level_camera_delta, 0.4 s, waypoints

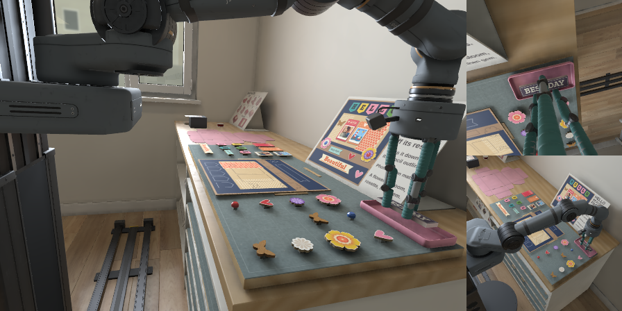R 344 192 448, 0 100 0, 69 0 -72, 38. Base. Camera 251, 2 25 97, 100 -7 0

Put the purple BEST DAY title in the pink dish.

R500518502500499500496 B500500500
